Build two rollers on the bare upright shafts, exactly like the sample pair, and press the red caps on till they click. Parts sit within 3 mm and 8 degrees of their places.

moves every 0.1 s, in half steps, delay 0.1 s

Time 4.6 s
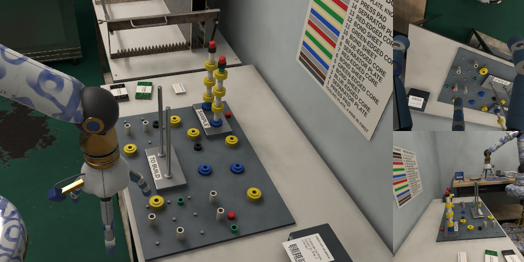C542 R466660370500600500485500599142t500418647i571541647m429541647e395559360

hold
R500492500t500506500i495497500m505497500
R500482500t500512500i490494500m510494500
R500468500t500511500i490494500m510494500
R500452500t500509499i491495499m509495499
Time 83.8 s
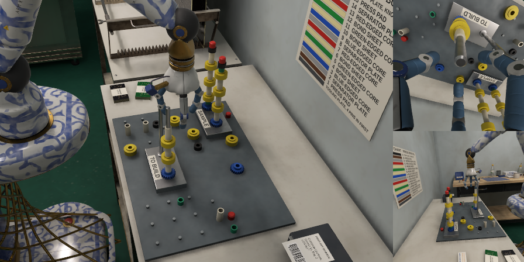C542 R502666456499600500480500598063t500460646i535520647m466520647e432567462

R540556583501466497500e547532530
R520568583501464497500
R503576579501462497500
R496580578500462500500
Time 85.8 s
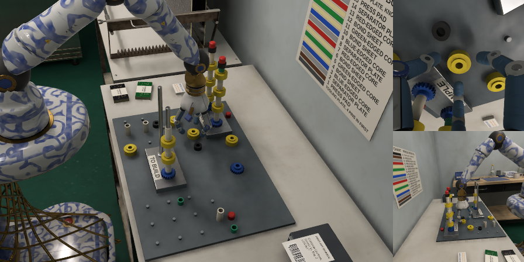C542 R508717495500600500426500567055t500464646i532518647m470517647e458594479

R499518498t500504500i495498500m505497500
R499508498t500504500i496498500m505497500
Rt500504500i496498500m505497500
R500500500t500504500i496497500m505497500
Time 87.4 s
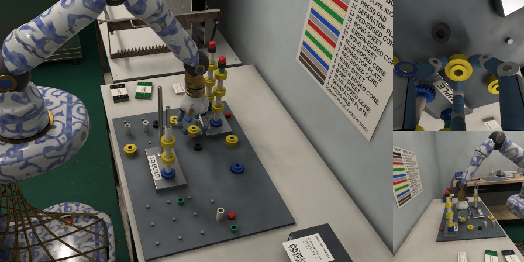C542 R508712494500600500427500568033t500474646i523512646m481511647e454588477

R491394465500520500500
R490394461498522501500
R488396457499526503500
R490396456501528502500e446452481
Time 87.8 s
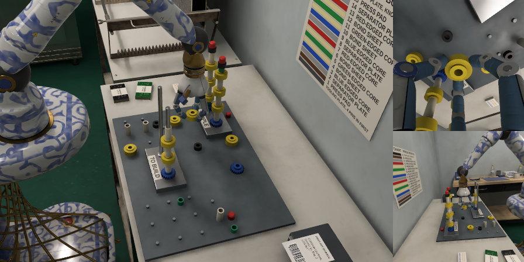C542 R506689486501600500438500578033t500474646i523512646m481511647e442575471

R487398453501530502500
R486400452498532501500
R484402448498532501500
R483404444501530502500
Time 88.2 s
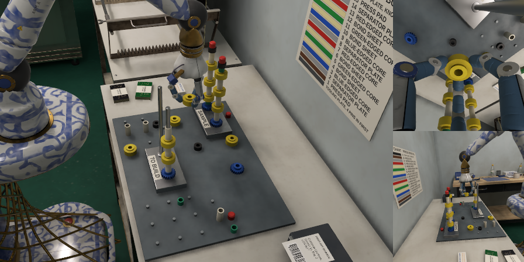C542 R503667476501600500457500591033t500474646i523512646m481511647e430566466

R478410438501528502500
R475416430499528503500
R469430422498526501500
R465448417500522500500
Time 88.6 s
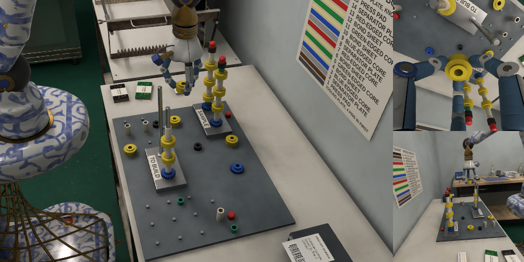C542 R498648462500600500478500597033t500474646i523512646m481511647e419561461

R467478427501518502500i485495494
R471506443499512503500
R483526466498506501500
R493530483498504501500
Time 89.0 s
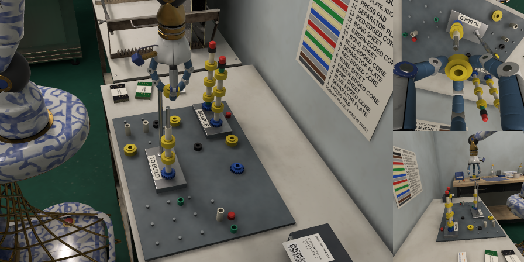C542 R491645448500600500489500599033t500474646i522513646m480510647e414559458

R498520494
R500508500
hold
hold
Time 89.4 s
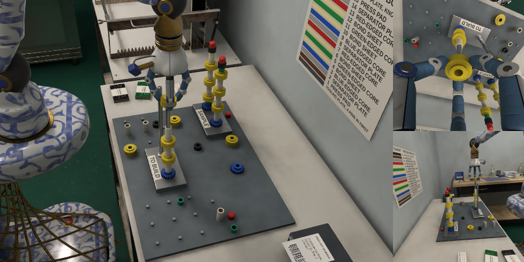C542 R491649446500600500490500600033t500474646i522513646m480510647e415560458

R500500500
R497504499
R497508499
R498508501
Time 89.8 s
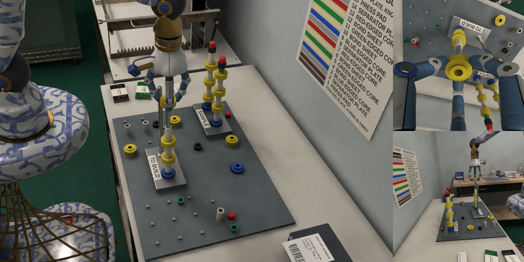C542 R490650446500600500490500600033t500474646i522513646m480510647e415560458

R500510500
R500510500
R500510500
R498510501
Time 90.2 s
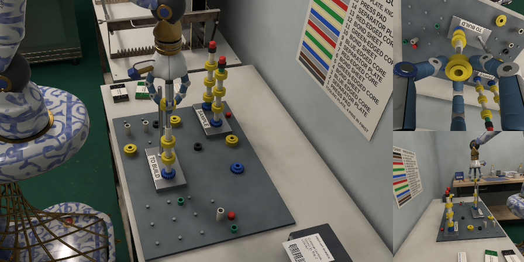C542 R490652446500600500490500600033t500474646i522513646m480510647e416560458

R500510500
R500510500
R500508500
R500504500
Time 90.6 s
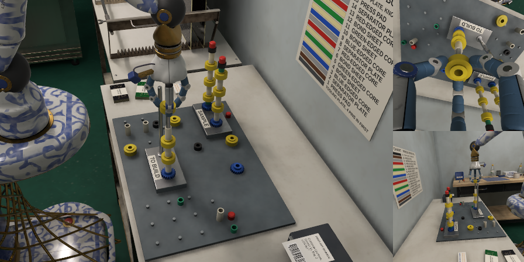C542 R490655446500600500490500600033t500474646i522513646m480510647e417560458

R500502500
hold
hold
R500508500
R500518500
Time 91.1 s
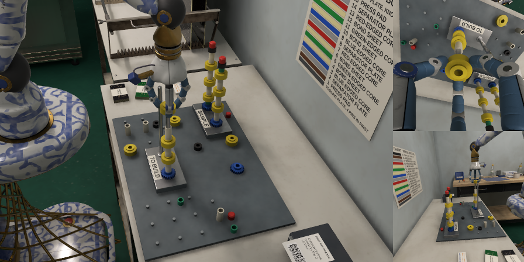C542 R490655446500600500490500600033t500474646i522513646m480510647e417560458

R500530500
R500538500
R500538500
R500534500
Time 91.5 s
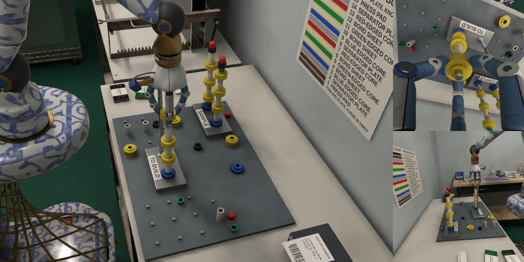C542 R490662447499600500490500600033t500474646i522513646m480510647e420562458

R500524500
R500514500
R500506500
hold
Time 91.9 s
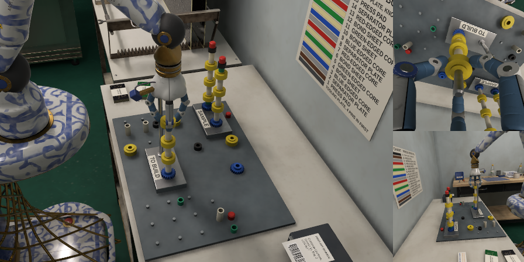C542 R490667447499600500490500600033t500474646i522513646m480510647e422562458

hold
R500500500t500507497i490496496m512495495
Rt500502499i496498499m504498498
R500502500t500499500i501500500m499500500
R500500500t500499500i501501500m499500500
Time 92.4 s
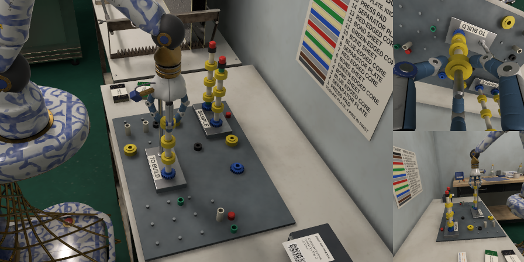C542 R490667447500600500490500600035t500474646i523513646m480511647e422562458

R500494500t500498500i501501500m499501500
R499486498t500498500i502501500m498501500
R499476498t500496500i503502500m495503500
R500468496m494504500
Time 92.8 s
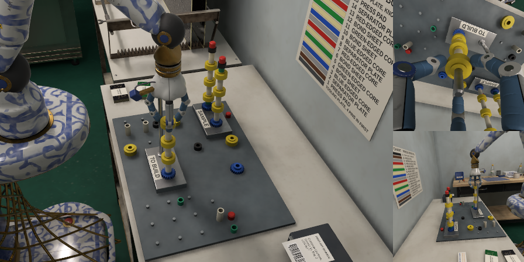C542 R490665446500600500490500600040t500471646i525514647m477512647e421562458

R504468479500498500500
R512472458500496500500
R527490436500494500500
R541512424500492500500
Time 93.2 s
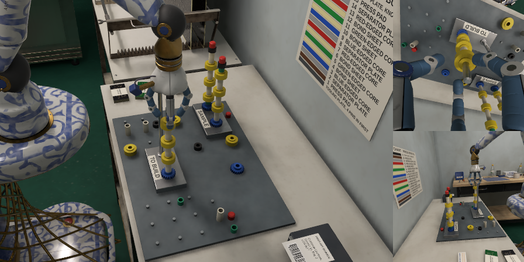C542 R492659440500600500488500599047t500468646i527516647m472515647e422562456

R552534423500490500500
R560548431500488500500e576542481
R564558440499488498500
R566562446499486498500
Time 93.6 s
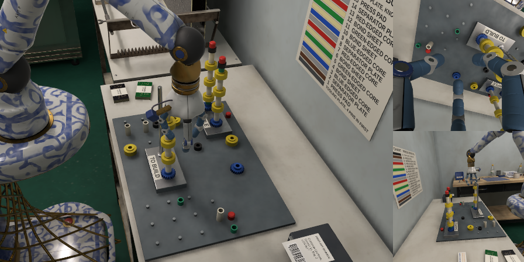C542 R504667424499600501480499598047t500468646i527516647m472516647e439571451

R568566451499486498500
R568568456499486498500
R566572461499486498500
R565574464499486498500
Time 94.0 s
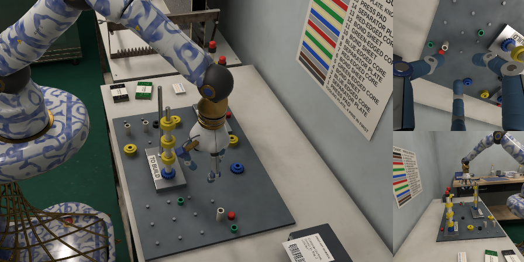C542 R519681414499600501470499595047t500468646i527516647m472516647e454587443

R564578466498488496500
R558584469498488496500
R550586474499490498500
R540586481499492498500
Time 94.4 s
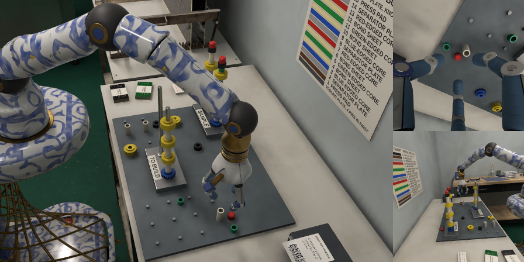C542 R532699406499600500461499592047t500468646i527516647m472516647e465607435

R525574492499494498500
R510556498
R502530499
hold
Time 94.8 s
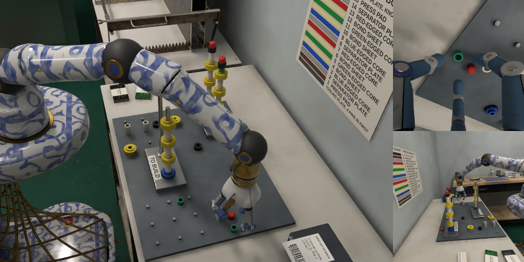C542 R536713404499600500458499591047t500468646i527516647m472516647e468617433

R501500502499498498500
hold
R500500500500500500500
hold
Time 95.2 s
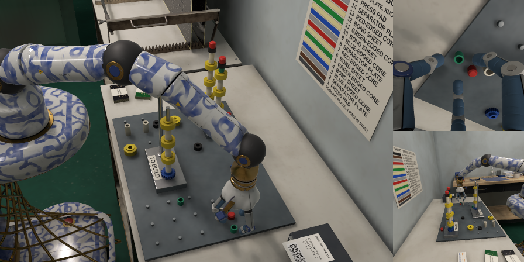C542 R536713404500600500457500591047t500468646i527516647m472516647e468617433

hold
R497506499t500502501i497499500m504498500
R495512498t500504501i495498500m506497500
R497520499t500504500
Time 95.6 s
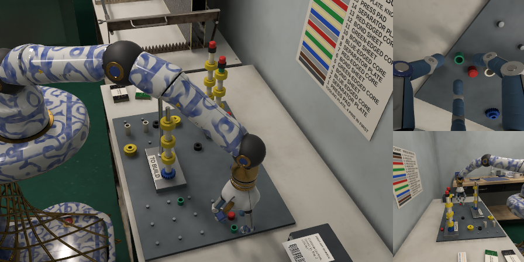C542 R536714404500600500458500591045t500469647i526515647m474515647e468617433

R500524500t500506500i496497500m506497500
R500524500t500506500i496497500m506497500
R500522500t500505500i496497500m506497499
R500518500t500505500i495497500m506497499
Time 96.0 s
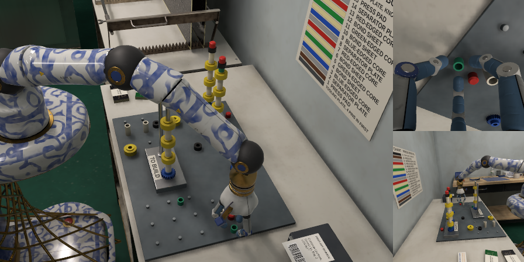C542 R536719404500600500458500591031t500476647i521512647m481511647e469620432

R500512500t500505500i495497500m505497500
Rt500505500i495497500m504497500
Rt500505500i495497500m504497500
Rt500505500i495497500m505497500
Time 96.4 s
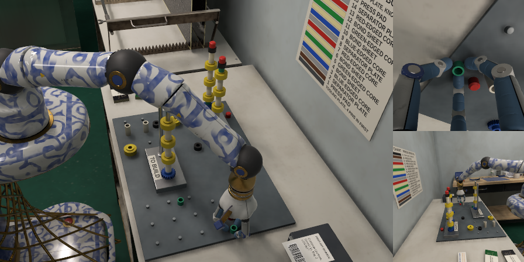C542 R535721404500600500458500591018t500482647i515509647m486508647e469621432

Rt500503500i495497500m505497500
Rt500504498i495497497m505497497
Rt500508495i490494493m510495493
Rt500512493i486492490m514492490
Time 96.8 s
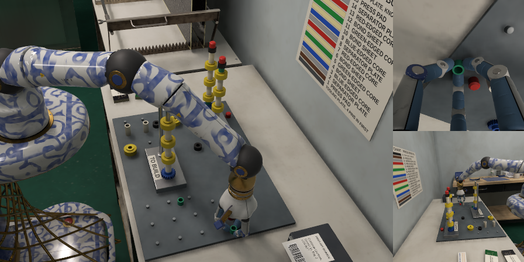C542 R536721404500600500458500591014t500484647i513508647m488506647e469621432

Ri486492492m513493492
Rt500510495i487492493
hold
R500494500
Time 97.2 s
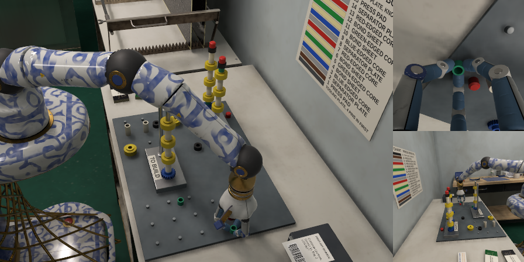C542 R536721404500600500458500591012t500485646i513508646m489506646e469621432

R500472500e498482510
R497444503
R491418508
R482402514
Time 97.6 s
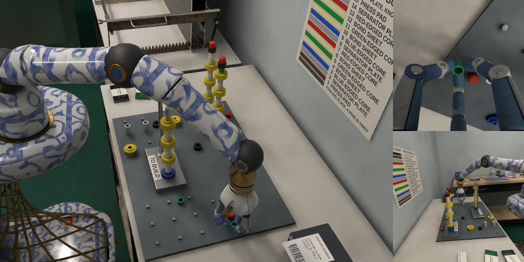C542 R535713404500600500458500591012t500485646i513508646m489506646e467613435

R475400524i488490492
R469402530500502500500
R463404535501506502500
R459408537501508502500
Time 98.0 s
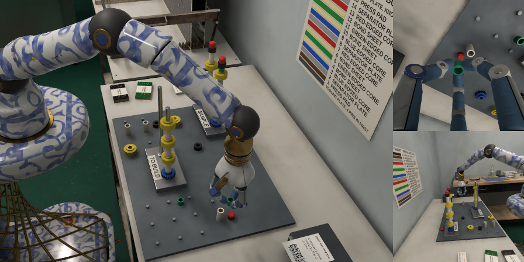C542 R529692410501600500459501591012t500485646i513507646m489506646e459594440

R456412540501510502500
R455412543501514502500
R452414546501516502500e446440541
R450416547501516502500
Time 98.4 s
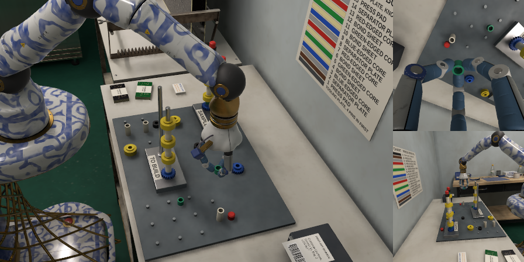C542 R520672419501600500467501594012t500485646i513507646m489506646e447579448

R450418547501516502500
R449420548501516502500t500511495i488491493m511492493
R447424553501516502500
R443428555501514502500
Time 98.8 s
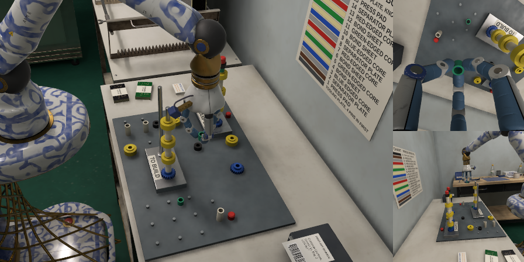C542 R509655429501600500478501598012t500485646i513507646m489506646e432567454

R436442560502514504500
R435462562501512502500
R443488555501510502500
R455512543
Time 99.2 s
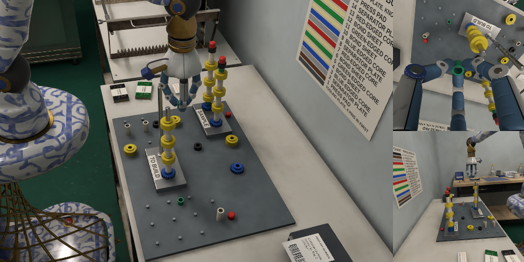C542 R495644442501600499488501599012t500484646i513507646m489505646e416560457

R474526526501504502500
R489530511
R496520502
hold
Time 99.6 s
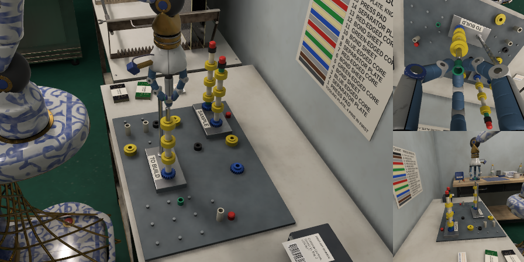C542 R490650447500600500490500600012t500484646i513507646m489505646e414560458

hold
hold
hold
R501504502
R501510502
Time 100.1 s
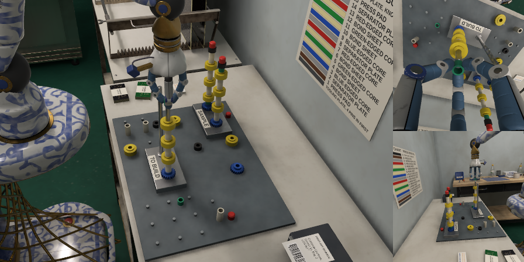C542 R490650447500600500490500600012t500484646i513507646m489505646e415560458

R501512502
R500510500
R500510500
R500510500
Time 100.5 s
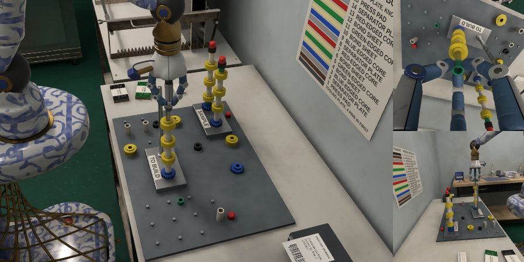C542 R490653447500600500490500600012t500484646i513507646m489505646e416560458

R500510500
R500510500
R500510500
R500510500i488490493m511494494
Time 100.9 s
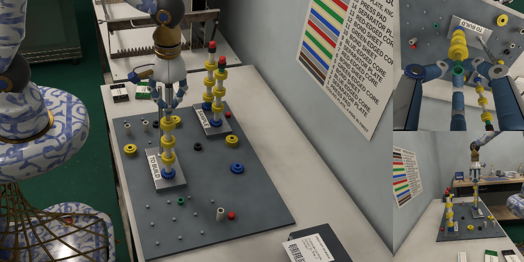C542 R490655447500600500490500600012t500484646i513507646m489505646e417560458

R500506500
hold
hold
R500506500
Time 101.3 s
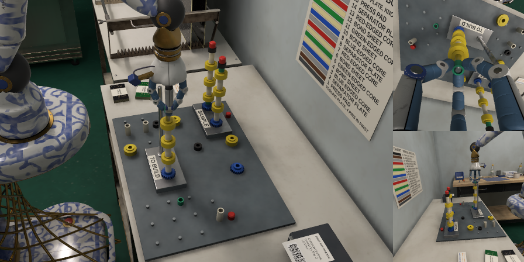C542 R490656447500600500490500600012t500484646i513507646m489506646e417561458

R500514500
R500522500
R500524500
R500518500
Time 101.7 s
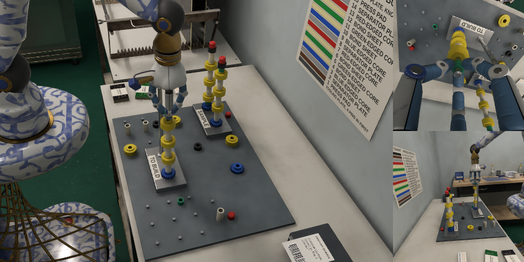C542 R490660447500600500490500600012t500484646i513507646m489506646e419561458

R500510500
R500504500
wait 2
R500502500t500509496i490493494m508495495
Rt500503499i497498499m503498499
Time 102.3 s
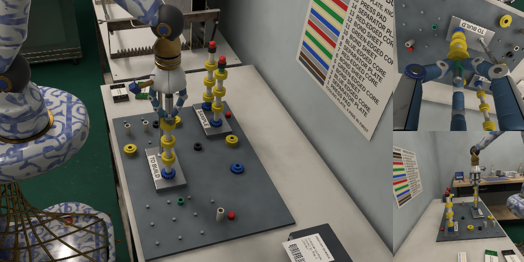C542 R490662447500600500490500600012t500484646i513507646m489506646e419561458

Rt500499500i501500500m499500500
Rt500499500i501500500m499501500
R500494500t500498500i501501500m499501500
R500486500t500498500i502501500m498501500
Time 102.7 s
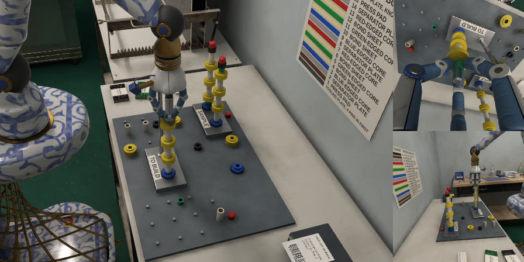C542 R490662447500600500490500600016t500482647i515508647m488507646e419561458

R500474500t500495500i505503500m494504500
R501464502t500490500i509506500m489507500
R504458509t500486500i512507500m486508500
R513458521t500490500i509506500
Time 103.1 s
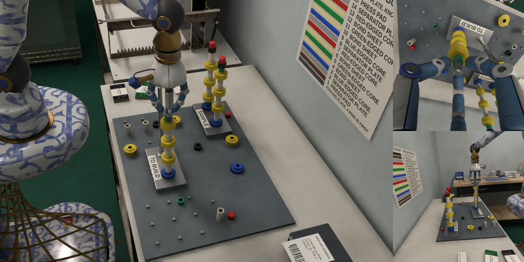C542 R491656447500600500490500600032t500474647i521512647m480511646e416560458

R522468543501498502500
R531480563m497502500
R529504583500496500500
R520528594500494500500
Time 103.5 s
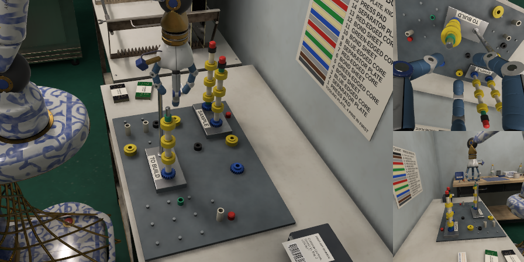C542 R496650458500600500489500599049t500467647i528516647m472516646e420562461

R504550592500494500500
R487564582502494499500
R470570573502494499500
R464574568502494499500
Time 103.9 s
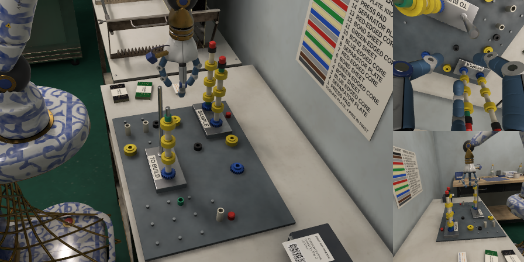C542 R495661477499600500485500599050t500467647i528516647m471517646e424564467

R460578565502494499500
R460580558500494500500
R459582557500494500500e517514536
R461582556502494499500e520518542
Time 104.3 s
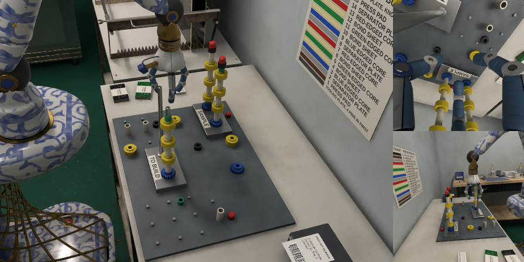C542 R487679491499600499480500598050t500467647i528516647m471517646e427566473

R464584554502494499500e526524541
R467588551500496500500
R470590543500496500500
R478588535502496499500
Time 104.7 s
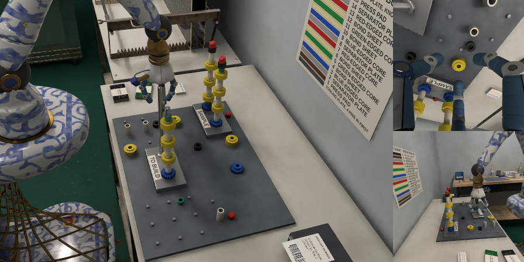C542 R479698502499600499476500597050t500467647i528516647m471517646e434573483

R487574521
R493554509
R496528502
hold
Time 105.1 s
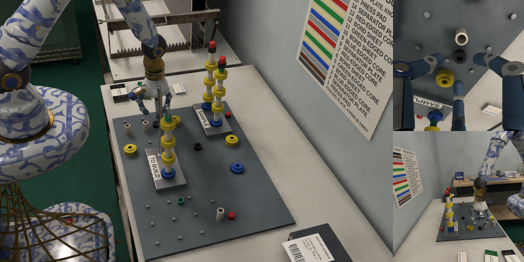C542 R476713506499600500475500597050t500467647i528516647m471517646e441580488

R500500500
hold
R500502500t500503500i497498500m502499500
R501510502t500506500i495497500m504498500
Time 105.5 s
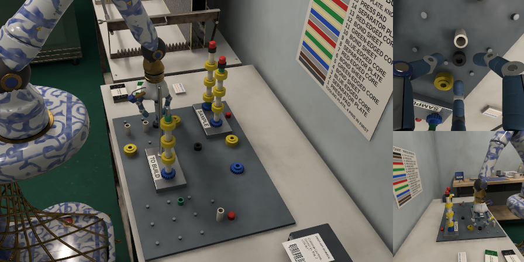C542 R476713506500600500475500597049t500468647i528516647m472516646e441580488

R500520504
R500528504499498498500t500506500i495497500m504498500
R501532502t500506500i495497500m504498500
R500526500500500500500t500506500i495497500m504498500
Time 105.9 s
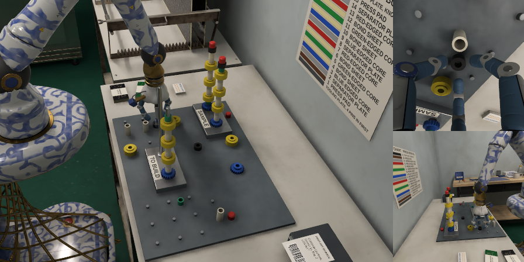C542 R476719507500600500474500597035t500475647i522513647m476514646e444584490

R500518500t500506500i495497500m504498500
R499510498t500506500i495497500m504498500
Rt500506500i495497500m504497500
Rt500506500i495497500m504497500
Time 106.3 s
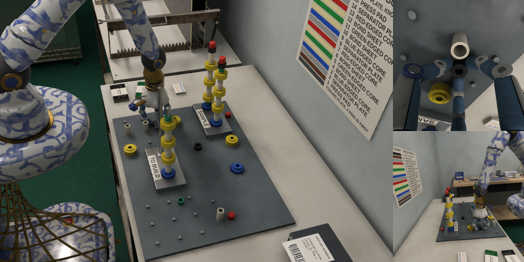C542 R476722507500600500475500597023t500483647i517510647m481511646e445586491

Rt500500499i499499499m504497500
Rt500504498i495497497m503498498
Rt500508496i490494495m508495496
Rt500512494i485491492m512493493
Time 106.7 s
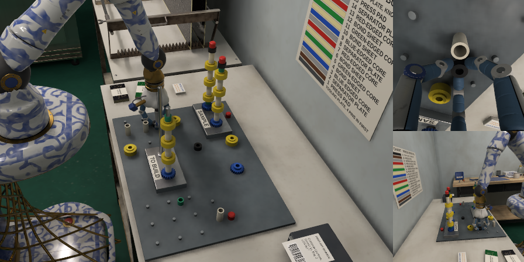C542 R476722507500600500475500597021t500484647i516510647m482510646e445586491

Rt500512495i485491492m513493494
Rt500511495
Rm512493494
R500494500
